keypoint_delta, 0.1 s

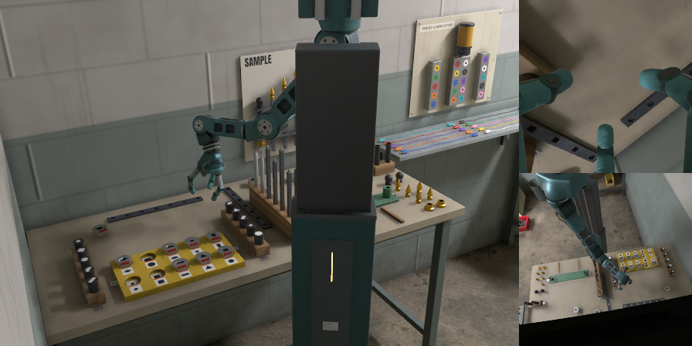R -222 873 1761, -26 96 6, -70 -23 68, 72, tips 0 -44 152, 39 22 152, -38 22 152. Base. Camera 990, -1 42 91, 100 3 0

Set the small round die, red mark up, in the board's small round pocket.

R515483559485503506469484493t500500500i500500500m500500500 B500500500
